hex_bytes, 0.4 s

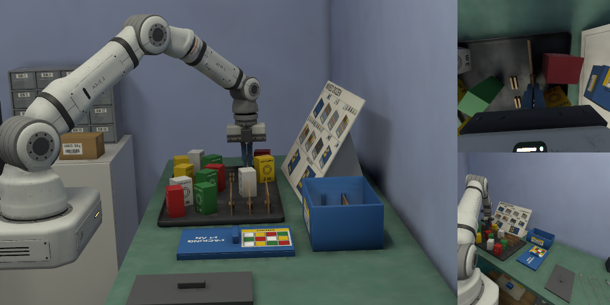R 34 478 1968, -1 100 -1, 100 1 -1, 2. Base. Camera 520, -1 22 98, 100 4 0

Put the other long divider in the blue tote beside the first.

77482E49C800800800FF8800800800
